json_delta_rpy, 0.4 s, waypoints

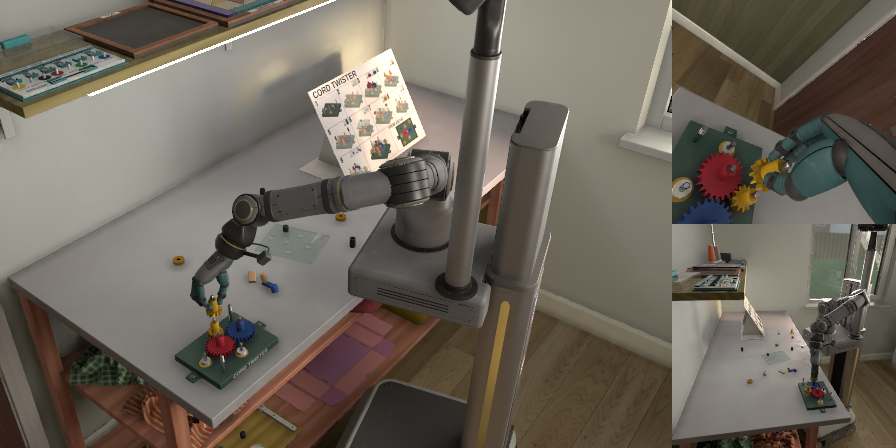R 394 383 134, -1 -1 -100, 66 75 -1, 10, tips 13 28 104, 21 50 105, 5 52 105. Base. Camera -271 1338 1110, 31 -76 -57, -92 -38 0

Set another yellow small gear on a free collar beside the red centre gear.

{"arm": {"position": {"x": -2.5, "y": 60.6, "z": -46.6}, "rotation": {"roll": 0.4, "pitch": -0.1, "yaw": 0.0}, "grip": 0.00, "thumb": {"thumb_x": 1.6, "thumb_y": 10.8, "thumb_z": -3.1}, "index": {"index_x": -1.3, "index_y": -5.9, "index_z": -2.0}, "middle": {"middle_x": -0.2, "middle_y": -4.7, "middle_z": -1.4}}, "base": {"forward": -0.2, "left": -0.2, "turn_left": 0.0}}
